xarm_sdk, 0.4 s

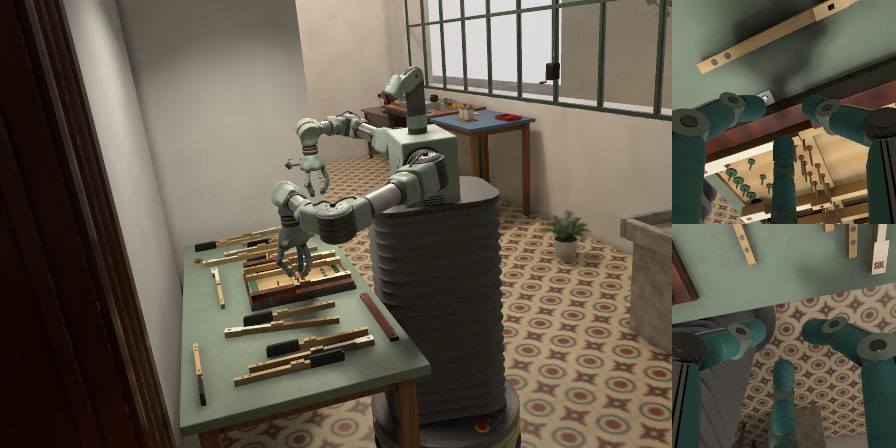R 370 -331 221, 0 0 -100, -53 -85 0, 32, tips 0 -24 147, 20 12 147, -21 12 146. L 461 186 117, 0 3 -100, 96 28 1, 32, tips 0 24 146, 21 -12 146, -21 -12 147. Base. Camera 395 1760 771, -4 -95 -31, -99 8 -12
right.set_servo_cartesian([370.0, -330.9, 220.8, -179.9, -0.1, -31.7])
right.set_gripper_position(189)
right.move_thumb(0.0, -24.0, 146.7)
right.move_index(20.4, 12.0, 146.6)
right.move_middle(-20.8, 11.8, 146.4)
left.set_servo_cartesian([460.8, 186.0, 117.2, 179.4, -1.5, 106.2])
left.set_gripper_position(191)
left.move_thumb(0.0, 24.0, 146.4)
left.move_index(20.6, -12.3, 146.3)
left.move_middle(-20.6, -12.0, 146.5)
base.move(0.0, 0.0, 0.0)

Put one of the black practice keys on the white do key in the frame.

right.set_gripper_position(190)
right.move_thumb(0.0, -23.6, 146.5)
right.move_index(20.6, 11.5, 146.8)
right.move_middle(-20.6, 11.6, 146.8)
left.set_servo_cartesian([477.4, 219.5, 108.6, 179.4, -0.6, 148.6])
left.set_gripper_position(192)
left.move_thumb(0.0, 23.4, 146.7)
left.move_index(20.5, -12.3, 146.3)
left.move_middle(-20.4, -12.4, 146.8)
base.move(0.0, 0.1, 0.0)
